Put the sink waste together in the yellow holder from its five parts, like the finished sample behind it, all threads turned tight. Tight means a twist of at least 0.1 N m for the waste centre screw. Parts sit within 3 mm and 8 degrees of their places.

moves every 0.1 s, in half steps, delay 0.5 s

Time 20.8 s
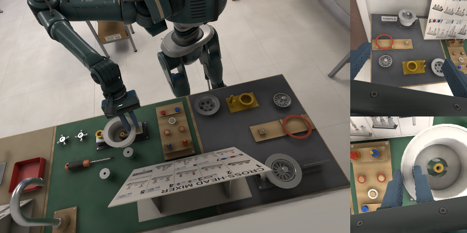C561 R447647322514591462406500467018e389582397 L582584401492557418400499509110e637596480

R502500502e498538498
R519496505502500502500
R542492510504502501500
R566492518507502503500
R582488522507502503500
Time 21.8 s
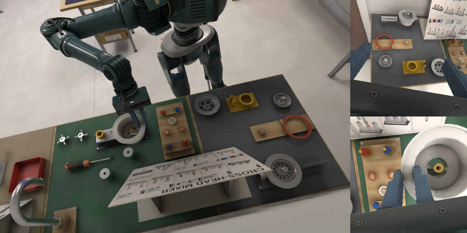C561 R460645326512593465405500468018e391597386 L582584401492557418400500509110e637596480

R589494527500496500500
R589498529498492500500e577502423
R592500530496492499500e582500429
R590502531495492497500e589498438
R587506529496492499500e592498443
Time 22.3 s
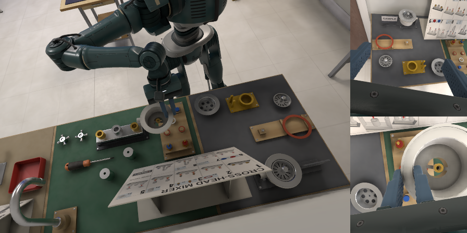C561 R485643333511594468405500468018e405598362 L582584401492557418400500509110e637596480

R587508529496492499500e598498450
R589512529496492499500e601500460
R589514527496492499500
R587516525496492499500
R587522527496492499500
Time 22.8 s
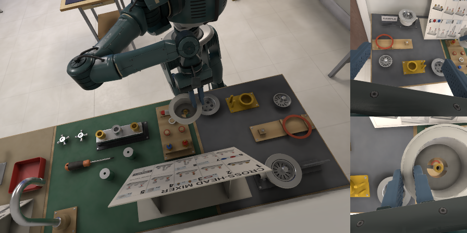C561 R509643342514593466408500462018e429599344 L582584401492557418400500509110e637596480

R585526525498492500500
R583528524498494500500
R583530524498494498500e590512506
R572542521498494498500e574514509
R555552516498494500500e554526510
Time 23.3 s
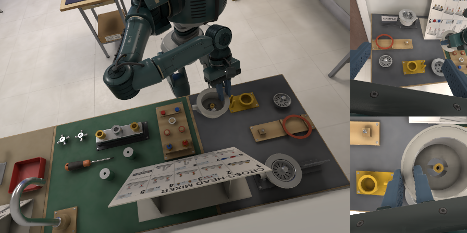C561 R533648350518592464411500455018e457601336 L582584401492557418400500509110e637596480

R534552509e534530509
R515546504e515522506
R502528500e500516502
R500510500e498506500
hold
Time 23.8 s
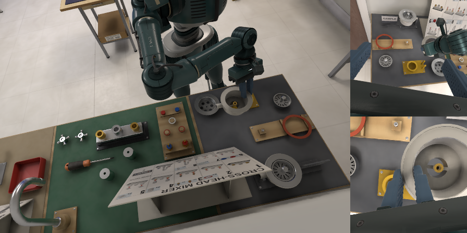C561 R554658356519591464413499451018e479606337 L582584401492557418400500509110e637596480

hold
R510500515
R523500531498502500500
R535500543
R542502550498504500500
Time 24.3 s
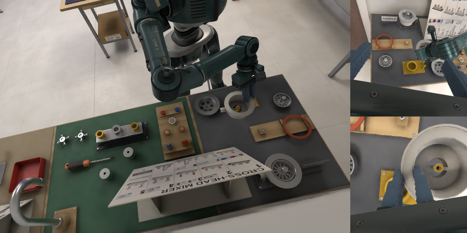C561 R556665356520591464413499450018e481609338 L581584401492557418400500509110e637596480

R547502555
R545502556500502498500
R535504543500502498500
R523508529
R510506515
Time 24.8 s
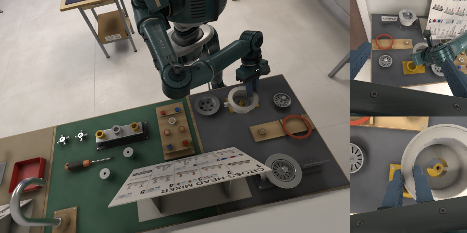C561 R563665365519591463412498452018e492611341 L582584401492557418400500509110e637596480

R503502504
hold
hold
R500502500500502500500
R502504500
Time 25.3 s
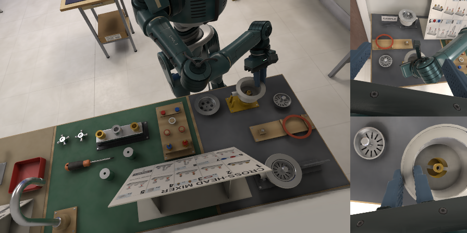C561 R571666375519591462412499453018e503613347 L582584401492557418400500509110e637596480

R502508500500500502500
R500510500
R500510500
R500510500
R500510500
R500510500
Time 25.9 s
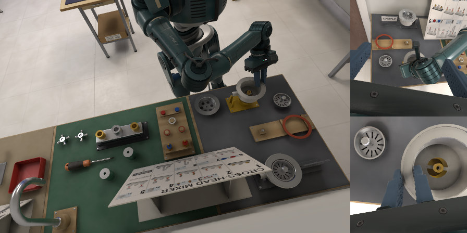C561 R571668375518591462411499454018e503613348 L582584401492557418400500509110e637596480

R500512500
R500512500
R500512500
R500510500
R500512502
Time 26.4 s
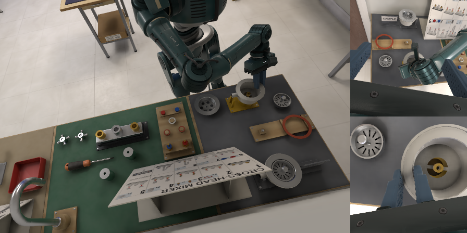C561 R571671375518591462411498454018e503615348 L581584401492557418400500509110e637596480

R500514502
R500500500500500500500
R498496500500502498500
hold
R500498500
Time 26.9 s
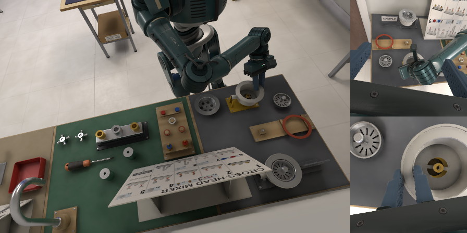C561 R571673375517591462412497453018e503616348 L582584401492557418400500509110e637596480

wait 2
R500500500500502500514
hold
R498500502
hold
R500500500
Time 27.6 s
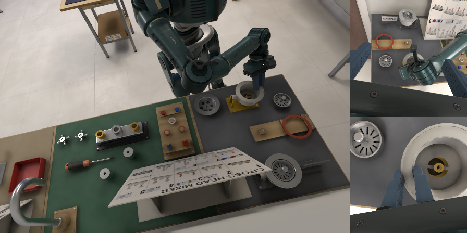C561 R571673375518591462412498453018e503616348 L582584401492557418400499509110e637596480

hold
hold
R500478500
R501456496
R510448474502496500500
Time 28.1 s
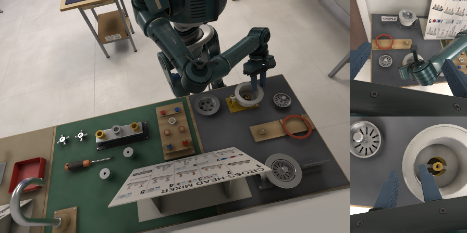C561 R571673375518591462411498454032e503616348 L581584401492557418400500509110e637596480

R522454448502492500500
R532472422502490500500
R538490409502486500500
R540498403500486500500
R540498403500486500500
R538500405502484500500
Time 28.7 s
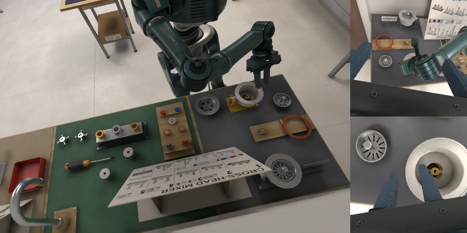C561 R573663369519591463413499451032e501611346 L581584401492557418400500509110e637596480

R538502403502484498500
R538508407500486498500
R535516416500486500500
R528538435500488500500
R520556456500492498500
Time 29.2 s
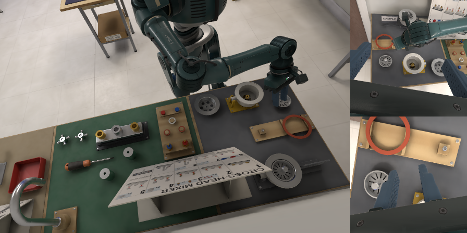C561 R584662344523592467420499440032e499608344 L582584401492557418400500509110e637596480

R509558478500494498500
R503548493
R502526502
hold
R498502500
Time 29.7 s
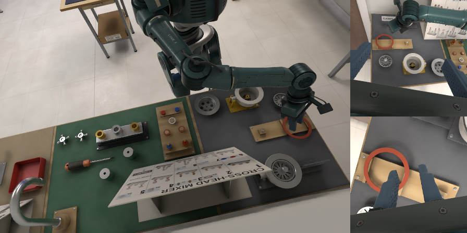C561 R593669324528592471427500431032e504612348 L582584401492557418400500509110e637596480

R498502500
hold
hold
R509510507
R516520510502500500500
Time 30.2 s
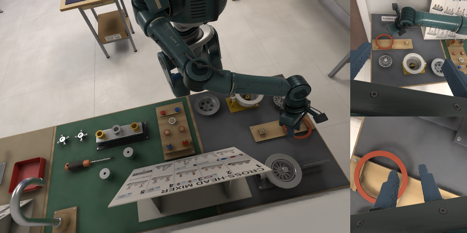C561 R593676323528591471428500431032e504615349 L582584401492557418400500509110e637596480

R516532510
R509536507
R503534504
R500526500
R500514500
hold
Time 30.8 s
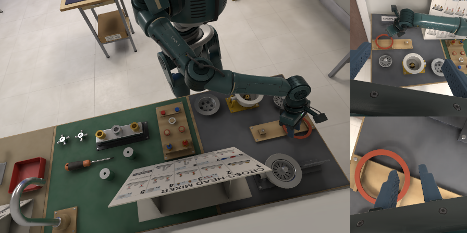C561 R595679324529592472428501431032e507617351 L582584401492557418400499509110e637596480

hold
R500500500500500500477
hold
hold
hold
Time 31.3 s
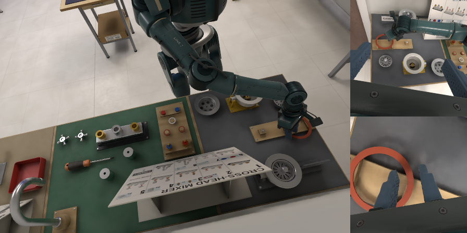C561 R596686325529592472428501431032e508620353 L582584401492557418400500509110e637596480

hold
hold
hold
hold
R500478500
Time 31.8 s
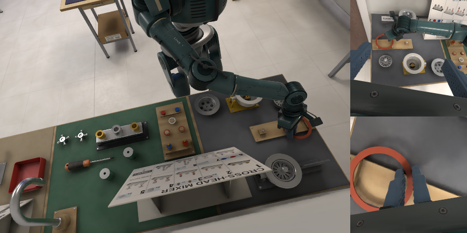C561 R596686325528592472428501431010e508620353 L582584401492557418400500509110e637596480

R500454500
R500434500
R496424503500498500500
R484420515500496500500
R466430528500492502500
R446456543498488502500
R432482555498484502500
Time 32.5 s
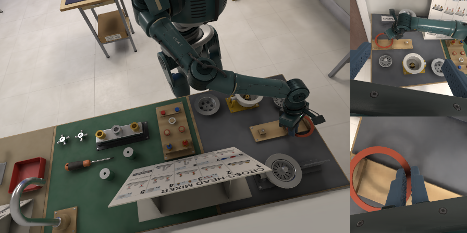C561 R596679325529592472428501431010e507616351 L582584401492557418400499509110e637596480

R425496562498482502500
R423500565498482502500
R423504565500482502500
R423504565501482504500e439496485
R425506564499482504500e444494489
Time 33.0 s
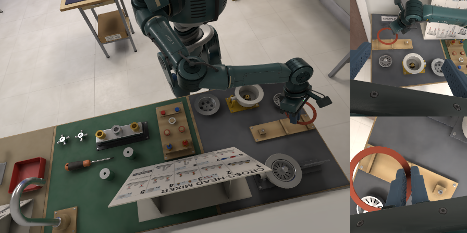C561 R587662332530591473434500425010e493608342 L582584401492557418400499509110e637596480

R428508560498484502500e446500492
R446516545498486502500e461506496
R466522530500490502500
R484516515500494502500
R495506505
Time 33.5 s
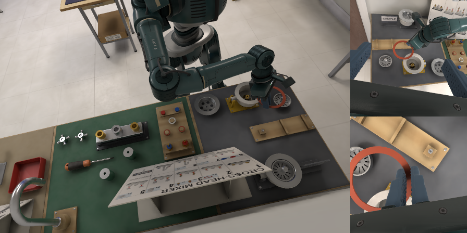C561 R566661350533591476447497415010e476608337 L581584401492557418400499509110e637596480

hold
hold
R500508502
R500516502500500502500
R500520500
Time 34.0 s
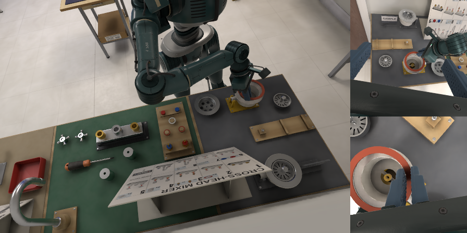C561 R555664358535591478456495410010e469609336 L582584401492557418400499509110e637596480

R500518500498500500500
R500516500
R500512500
R500506500
hold
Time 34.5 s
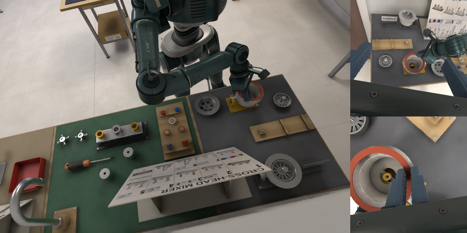C561 R555667359534592478456495410010e470611336 L582584401492557418400499509110e637596480

hold
R500500500500500500515
hold
hold
hold
hold
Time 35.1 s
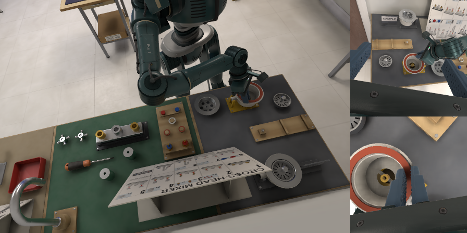C561 R555670359534591478456495411010e470612337 L581584401492557418400500509110e637596480

hold
R500480500
R496462501500498500520
R469462499502496502500
R441472495505492503500
R420486492507490505500
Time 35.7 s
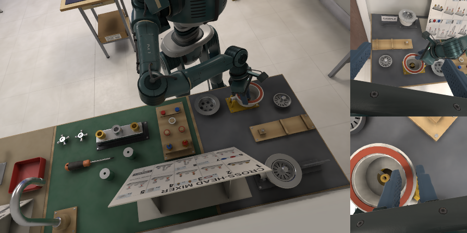C561 R555670359534591478456495411025e470612337 L582584401492557418400500509110e637596480

R410498492507488505500e404482509
R406502492507486505500
R408500494507486507500
R408506494505488507500
R412514493505488505500
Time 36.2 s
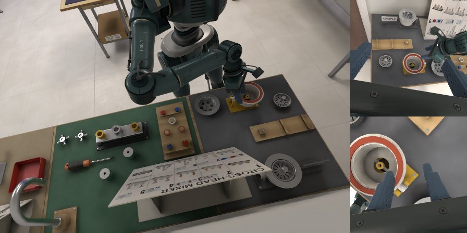C561 R544662358533593482461496408045e458607336 L581584401492557418400499509110e637596480

R430532495505490505500
R451548496505492505500
R473550498
R490540498500498502500
R498522500
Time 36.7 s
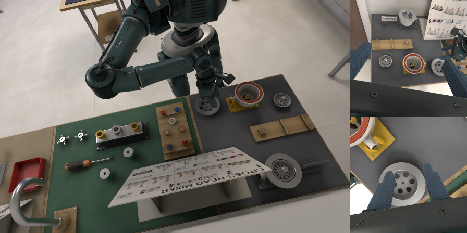C561 R519663355530595490473499404045e429604343 L582584401492557418400499509110e637596480

R500506500
hold
hold
R504510499
R506520499
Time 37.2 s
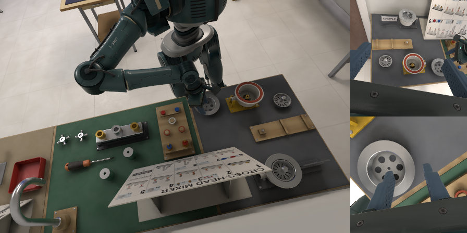C561 R512674355528596493477500403045e424607347 L582584401492557418400499509110e637596480

R506526499
R504530499
R502532500
R500530500e510504496
R500524500
R502516500
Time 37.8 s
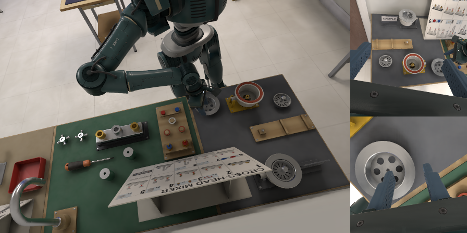C561 R513677355528596493476500403045e425609346 L582584401492557418400500509110e637596480

R500510500
hold
hold
R500500500500500500468
hold
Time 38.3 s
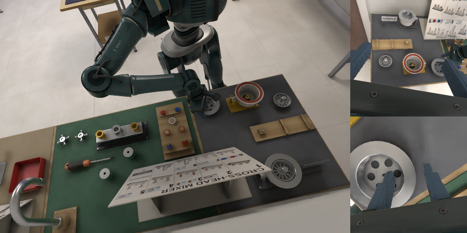C561 R513684355528596493476500403045e427611346 L582584401492557418400500509110e637596480

hold
hold
hold
hold
hold
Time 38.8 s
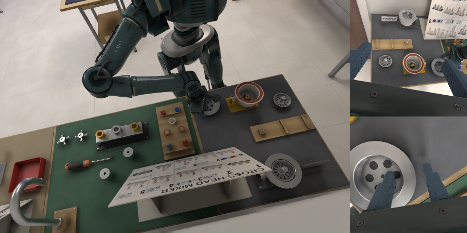C561 R513685355529596493476500403036e427611346 L582584401492557418400500509110e637596480

R500500500500500500492
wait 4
R500478500
R500452500
R502430502
R504420501
R516416501
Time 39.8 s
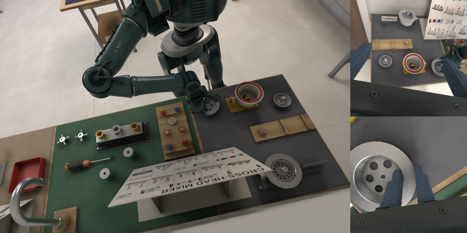C561 R513685355529596493476500403020e427611346 L582584401492557418400500509110e637596480

R535422505
R564446508e569480465
R588474509
R601490511498502500500
R601496511498502500500
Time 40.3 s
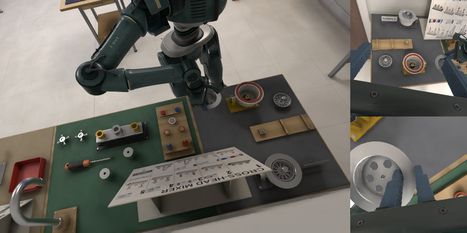C561 R515667355528596493476500403020e426605345 L581584401492557418400500509110e637596480

R601500513
R593504512
R572512509498500500500
R545518505
R518514501
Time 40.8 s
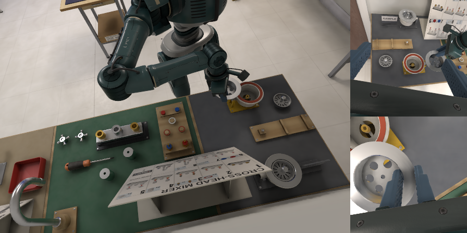C561 R537659357527596492476499403020e452603336 L582584401492557418400500509110e637596480

R504506499
hold
hold
R508500497
R515502494
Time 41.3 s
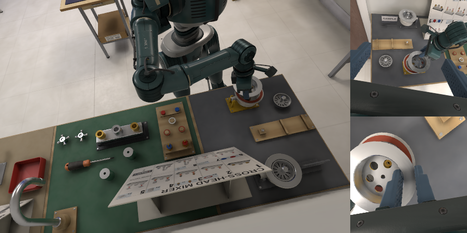C561 R554662360527596492476498403020e470605336 L582584401492557418400500509110e637596480

R517506493
R511508494
R506506497
hold
hold
hold
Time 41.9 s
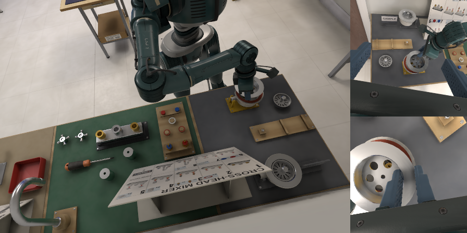C561 R556663359527596492476499403020e472606336 L582584401492557418400500509110e637596480

R500500502
R500502502
R500506502
R500510500e502494500
R500510500e500500500
R500508500e498506500
R500510500e498506500
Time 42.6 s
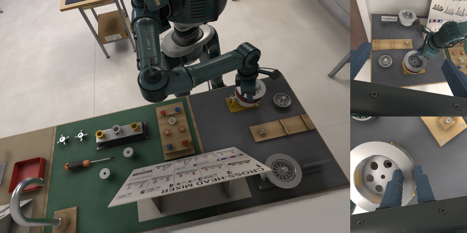C561 R557664358527596492476499403020e473606336 L582584401492557418400500509110e637596480

R500510500e500502500
R500510500
R500510500
R500510500
R500510500
